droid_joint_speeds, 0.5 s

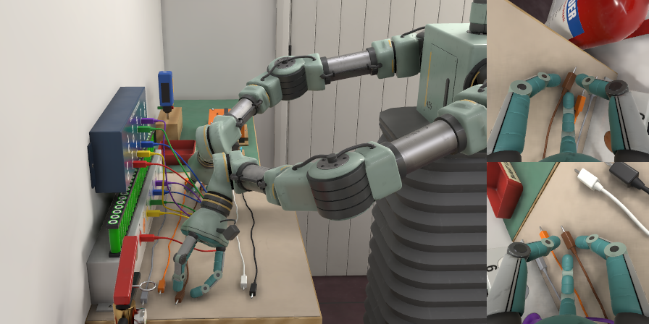R joints 81 8 -108 59 100 -119 -8, 628 -205 20, 17 -65 -74, -19 72 -67, 26, tips 0 -21 147, 18 10 146, -18 10 146. L joints 72 24 -90 78 77 -119 -26, 639 267 20, 36 56 -74, 40 62 67, 26, tips 0 21 147, 18 -10 146, -18 -9 147. Torso joints 419. Base. Camera 549 1194 635, -2 -93 -37, -100 2 0

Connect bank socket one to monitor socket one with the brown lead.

[-0.01, -0.03, 0.01, -0.10, 0.04, -0.02, 0.01, 0.80, 0.000, 0.000, 0.000, 0.000, 0.000, 0.000, 0.000, 0.002, 0.000, 0.01, -0.05, 0.01, -0.11, 0.05, -0.04, 0.06, 0.79, 0.000, 0.000, 0.000, 0.000, 0.000, 0.000, -0.001, -0.002, -0.002, 0.000, 0.000, 0.000, 0.000]
